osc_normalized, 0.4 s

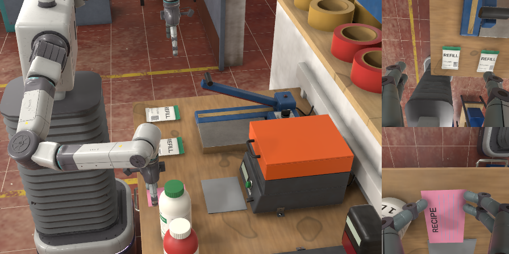R 350 -643 57, 2 2 -100, -5 100 2, 57, tips 0 -38 139, 12 37 140, -12 37 140. L 482 -86 311, 0 0 -100, 0 -100 0, 126, tips 0 75 145, 12 -74 147, -12 -74 147. Camera 344 -1782 1171, 9 80 -60, 99 -13 -2

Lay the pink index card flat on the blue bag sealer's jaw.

[0.295, 0.366, 0.029, 0.054, -0.079, 0.409, 0.33, 0.000, 0.000, 0.000, 0.000, 0.000, 0.000, 0.000, 0.000, 0.000, 0.000, 0.000, 0.000, 0.000, 0.000, 0.000, -1.00, 0.000, 0.000, 0.000, 0.000, 0.000, 0.000, 0.000, 0.000, 0.000]
